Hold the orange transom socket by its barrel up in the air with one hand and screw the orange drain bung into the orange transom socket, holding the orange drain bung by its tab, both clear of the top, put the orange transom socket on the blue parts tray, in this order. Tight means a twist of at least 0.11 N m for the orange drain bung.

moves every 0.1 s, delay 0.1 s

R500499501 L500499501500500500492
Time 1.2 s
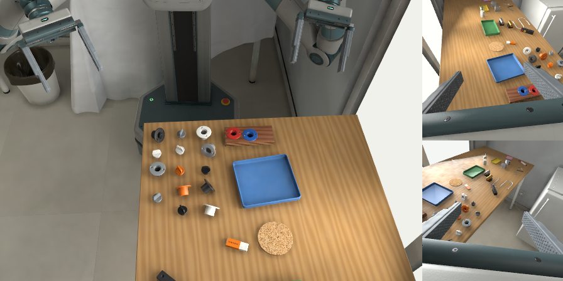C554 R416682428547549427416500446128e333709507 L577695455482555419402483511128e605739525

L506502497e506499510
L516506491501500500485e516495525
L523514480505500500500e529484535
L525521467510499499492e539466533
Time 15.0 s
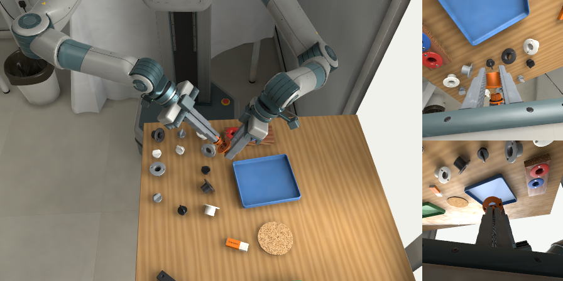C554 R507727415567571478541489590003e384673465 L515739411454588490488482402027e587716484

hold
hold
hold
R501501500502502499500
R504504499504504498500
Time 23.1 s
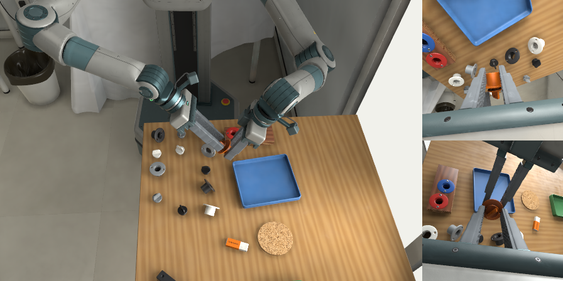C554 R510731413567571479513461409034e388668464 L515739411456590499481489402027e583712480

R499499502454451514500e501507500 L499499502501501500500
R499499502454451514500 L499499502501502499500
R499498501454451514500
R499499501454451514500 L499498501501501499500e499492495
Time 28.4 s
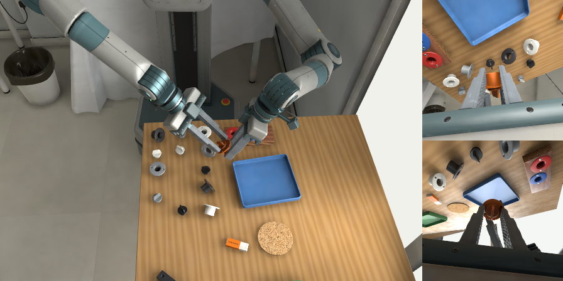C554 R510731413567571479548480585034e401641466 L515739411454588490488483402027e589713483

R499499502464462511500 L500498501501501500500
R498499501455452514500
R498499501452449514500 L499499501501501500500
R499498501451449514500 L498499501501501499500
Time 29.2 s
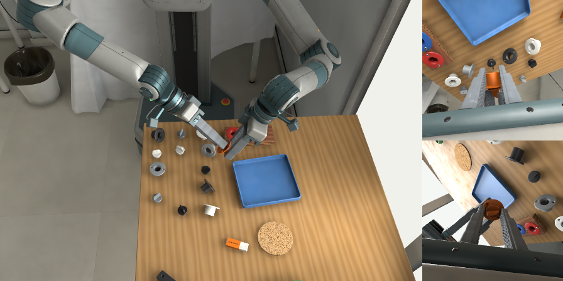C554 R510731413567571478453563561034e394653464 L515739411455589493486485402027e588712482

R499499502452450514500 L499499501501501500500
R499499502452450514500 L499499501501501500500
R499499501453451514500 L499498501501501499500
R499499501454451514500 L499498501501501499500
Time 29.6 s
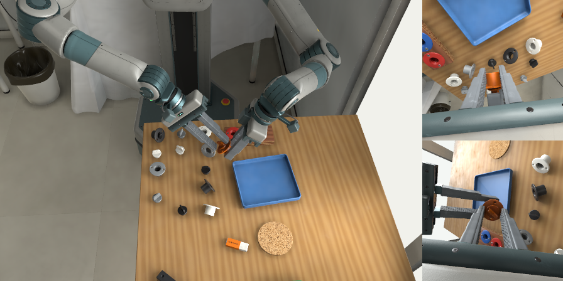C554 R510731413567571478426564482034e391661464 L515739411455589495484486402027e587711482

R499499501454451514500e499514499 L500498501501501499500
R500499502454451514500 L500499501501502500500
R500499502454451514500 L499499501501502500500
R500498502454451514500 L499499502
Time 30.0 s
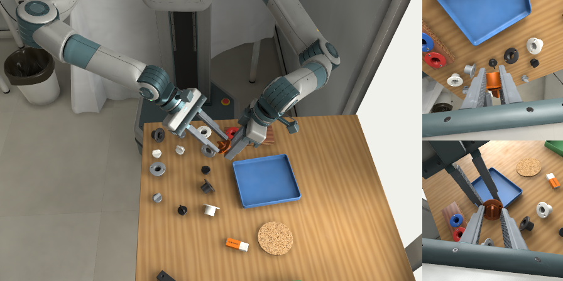C554 R510731413567571478449522417034e390665464 L515739411456590497483488402027e587710481

R499498501454451514500 L499499502501501499500
R498499501454451514500 L499498501501501499500
R499499501454451514500 L499498501502501499500
R499499501454451514500e500509500
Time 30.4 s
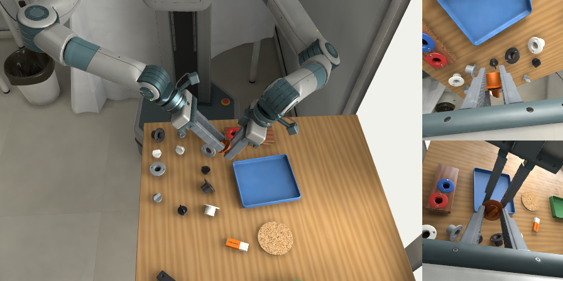C554 R510731413567571479514460410034e389669464 L515739411456590499481489402027e585710480

R499499502454451514500 L499499501501501500500
R499499502454451514500 L499499501501501500500
R499499502454451514500 L499499502501502500500
R499499501454451514500e500504500
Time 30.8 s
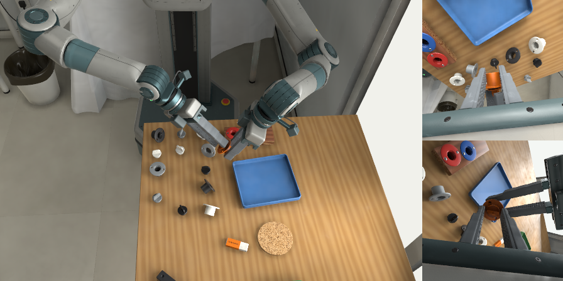C554 R510731413567571479564431467034e389671464 L515739411456590501480491403027e585709479

R499499501454451514500 L499499501501501499500
R499499501454451514500 L499499501501501499500
R499498501454451514500 L499499501501501499500
R499499501461459512500 L499499501501501500500
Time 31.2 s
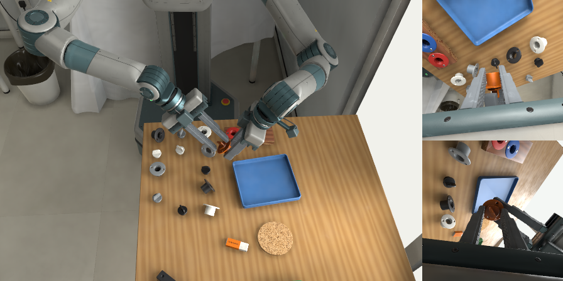C554 R510731413567572479571447546034e389672464 L515739411457590503478492403027e584709478

R499499501475475507500
R499499502489489503500
hold
hold
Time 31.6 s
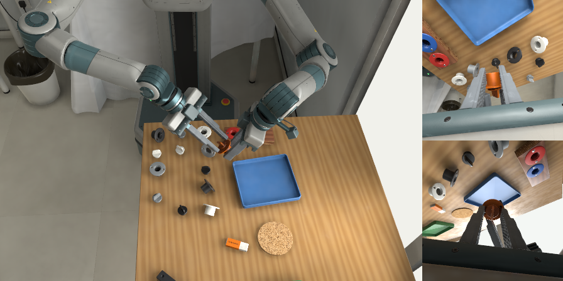C554 R510731413567572479557470577034e388672464 L515739411457590504477493403027e584709478

hold
R500499501500500500466
hold
hold
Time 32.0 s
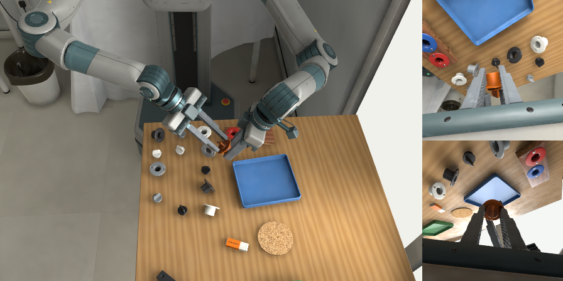C554 R510731413566572479556471577003e388672464 L515739411457590504477493403027e584709478

hold
R499498501507508497500
R499498501522524493500e503498499
R499499501537539488500 L499498501499499500500
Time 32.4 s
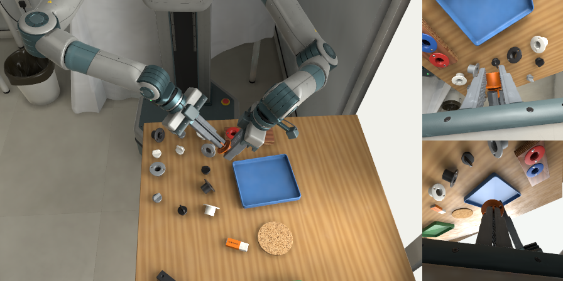C554 R510731413567572479563462568003e388672464 L515739411457590504477493403027e584709478

R499499501545548486500
R499499502547550485500 L499499502499498500500
R499499502547550486500 L499499502499499500500
R499499501547549486500e502498499 L499499502499498500500
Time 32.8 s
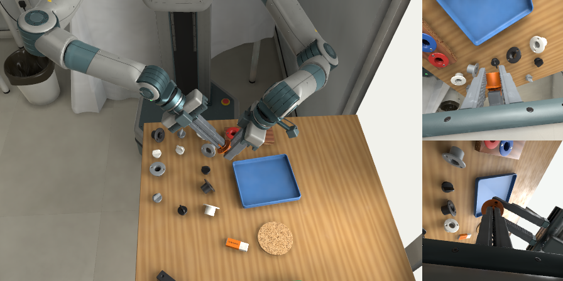C554 R510731413567571479574432505003e388671464 L515739411456590502478492403027e584709479

R500499501546549486500 L500499501499499500500
R499499501546549486500 L499499501498499500500
R499499501545549486500 L499499501498499500500
R499499501546549486500e502495500
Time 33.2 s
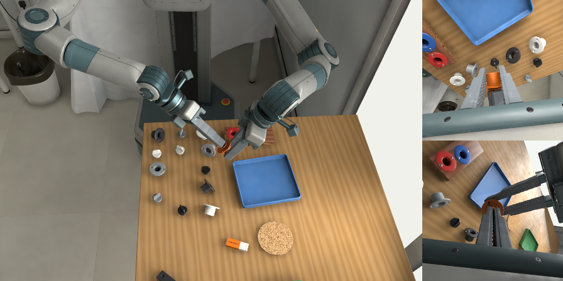C554 R510731413567571479535445424003e389670464 L515739411456590500480490402027e585710480

R499499501546548486500 L499499501499499500500
R499499501546548486500 L499499501499499500500
R500498501545548486500 L499498501498499500500
R500498501546549486500 L499498501498499500500
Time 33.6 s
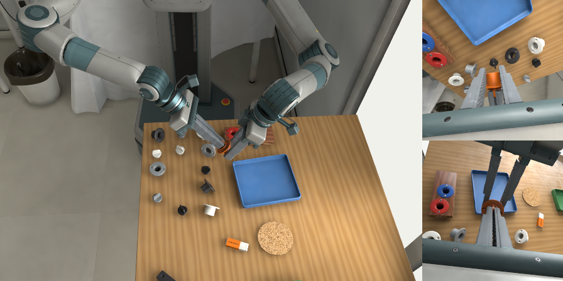C554 R510731413567571479476494403003e389667464 L515739411456590498482489402027e586710480

R500499502546549486500 L500499502498499500500
R500499501546549486500
R499499501546549486500e506491499 L499499501499499500500
R499498501547550486500 L499499501499499500500
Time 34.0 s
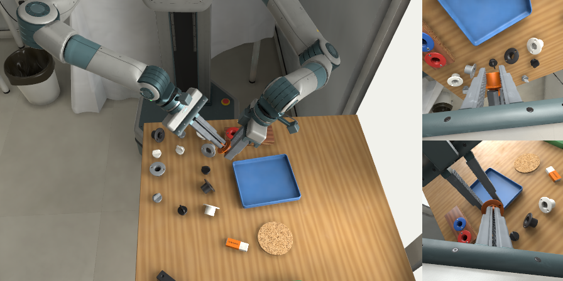C554 R510732413567571478432548445003e390664464 L515739411455589496483487402027e587711481

R499499501548551485500 L499499501498499500500
R499499501548551485500 L499499501498499500500
R499499501548551485500e508486500
R499498501548551485500 L499499501499499501500
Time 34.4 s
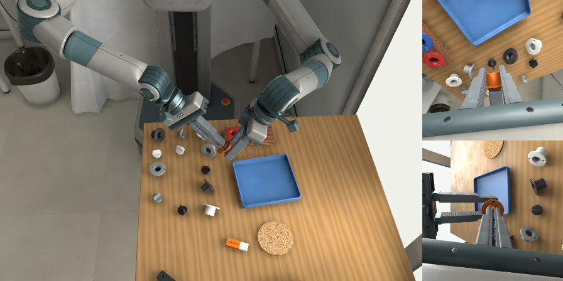C554 R510732413567571478434570526003e392659464 L515739411455589494485486402027e588711482

R499499501548551485500 L499499502499499501500
R499499502547551486500 L499499502498499501500
R499498501544547487500
R499498501539542488500 L499499501499499500500
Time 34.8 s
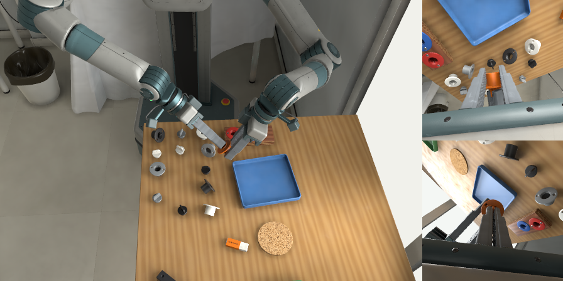C554 R511732413567571478475549583003e394653464 L515739411455589492486484402027e588712483

R499499501533536489500 L499499501499499500500
R499499501528530491500 L499499501499499500500
R499499501524525493500
R499498501521522494500e509491501
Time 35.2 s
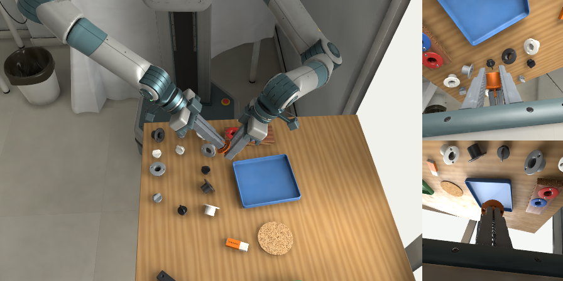C554 R511732413567571479522508597003e398646465 L515739411455589490487483402027e589712483

R499499501517519495500e511488502
R499499501515517495500e512488502 L499499501499499500500
R499499501513514496500
R499498501511512497500e510493501
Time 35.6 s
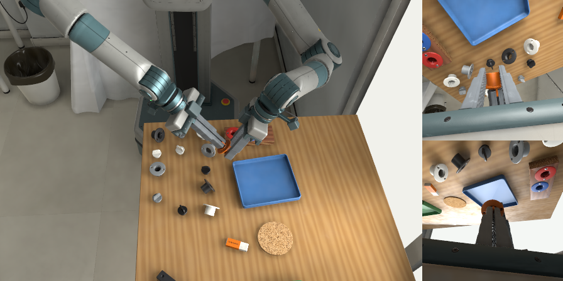C554 R511732413567571479540490591003e401642466 L515739411454588490488483402027e589712483

R499498501507508498500
hold
R499499501
hold
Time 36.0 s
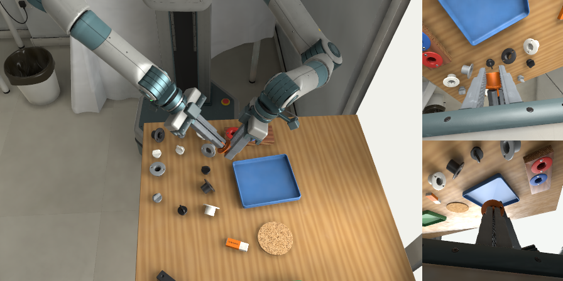C554 R511732413567572479547482586003e403639466 L515739411454588490488483402027e589712484

hold
R499499501500501500531
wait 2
R499499501500500500500
R496496502498498500500
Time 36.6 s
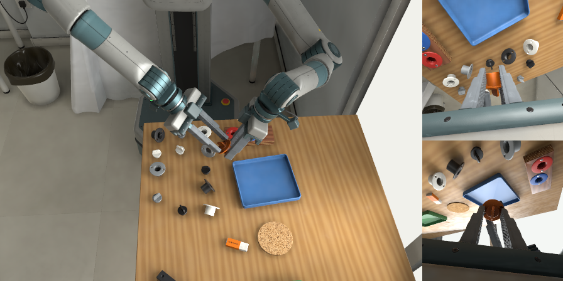C554 R511732413566572478548482586034e404639467 L515739411454588489488482402027e589712484

R488488505493493502500e490493503
R480480509485484504500e481487506 L503500500
R477477513475473508500e473489507 L511504499501498498500
R476479516467464510500e468496506 L524509497504495495500
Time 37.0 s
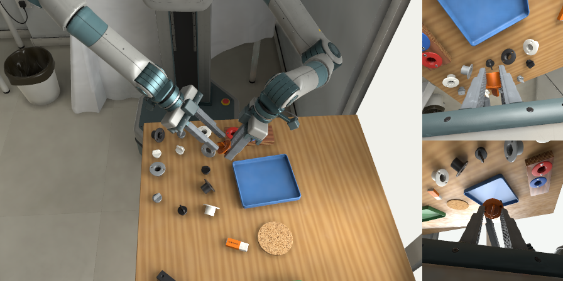C554 R506728415567571478538493592034e398634469 L516740411454588490488482402027e590712484

R478483518462459512500e465501506 L538513494507490490500
R479486519462460511500e466505505 L551514491509485486500
R482489519466464510500 L560515489510481482500
R484490518472470508500 L563517490510479480500
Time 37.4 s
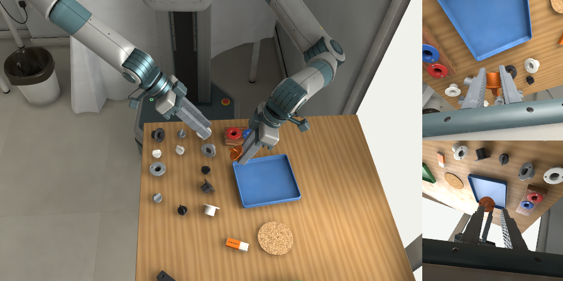C554 R500723420567571478496532595034e389633471 L527744409464593492497490401027e591710484

R486491515480478506500 L561521491509478480500
R488492512487485504500 L552526492507481482500
R492495508493492502500 L538530494504488487500
R496498505497497501500 L523531496502494493500
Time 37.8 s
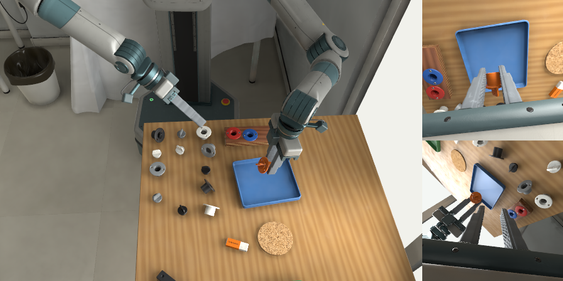C554 R495719425567571479466555576034e381632473 L548751405487599497521499402027e592705482

L511527499
L504521501
L500514501
L499509501
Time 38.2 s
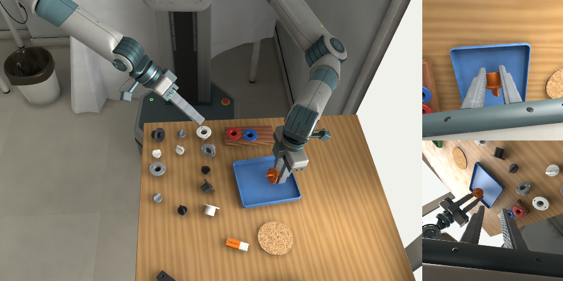C554 R494719426567571479463557574034e381632474 L554762403493600498526500403027e591708483

L499506501
L499503501
hold
hold
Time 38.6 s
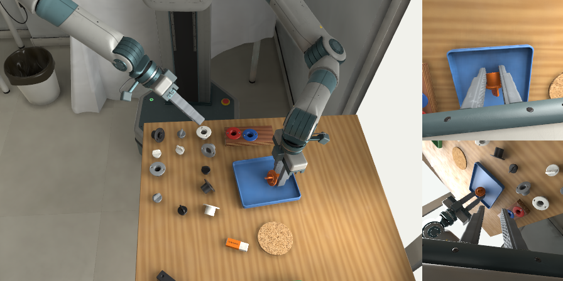C554 R494719426567571479463557574034e381632474 L554765403493600498526500403027e591709483

L499500501500500500523
hold
hold
L499498501
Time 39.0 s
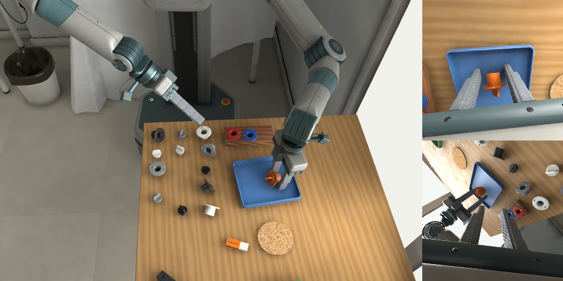C554 R494719426567571479463557574034e381632474 L554765403493600498526500403050e591709483

L499493501
L500482502
L500468505
L500457512
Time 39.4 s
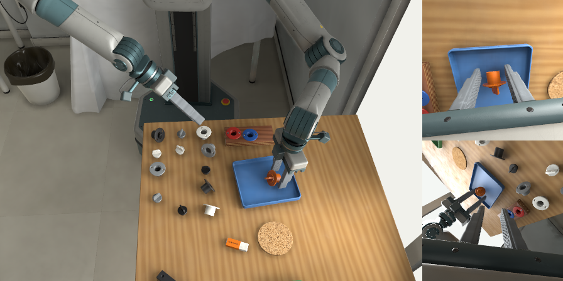C554 R494719426567571479463557574034e381632474 L554760404493600498526500403050e592707483

L499452517e513478501
L498455520e517471502
L497462520e517470503
L497470517e512477502
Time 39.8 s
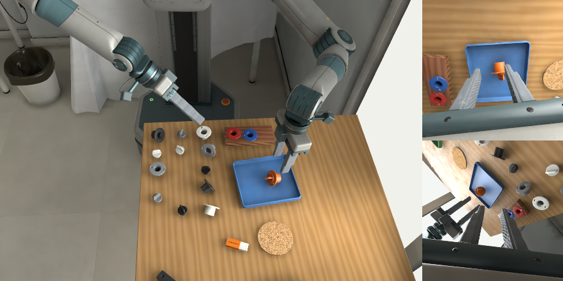C554 R494719426567571479463557574034e381632474 L554746409493600497526499403050e596701484

L498478512e506485500
hold
L499495503
hold
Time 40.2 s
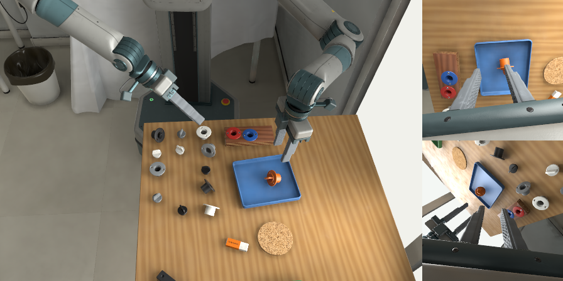C554 R494719426567571479463557574034e381632474 L554740412493600498526500403050e600695485

hold
hold
hold
hold
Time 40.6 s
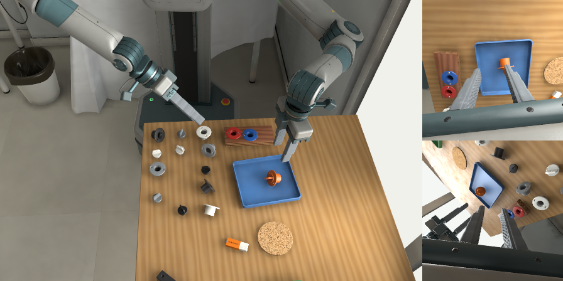C554 R494719426567571479463557574034e381632474 L554740412493600498526500403050e600695485

hold
hold
hold
hold
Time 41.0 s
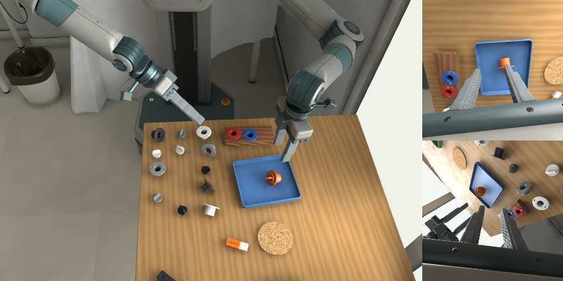C554 R494719426567571479463557574034e381632474 L554740412493600498526500403050e600695485

done
